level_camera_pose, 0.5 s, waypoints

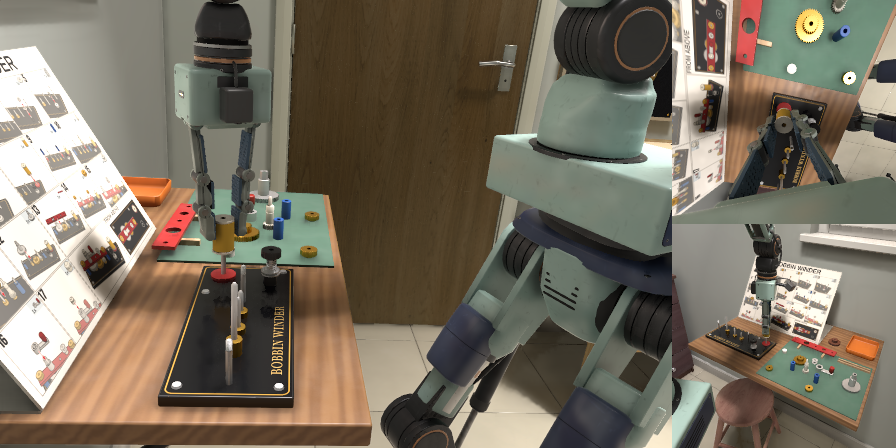R -121 246 645, 0 100 0, 85 0 52, 26. Base. Camera 1137, 3 35 94, 100 -7 0
R470562411500600500585500552026 B500500500

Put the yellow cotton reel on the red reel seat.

R470569411500600500586500552023
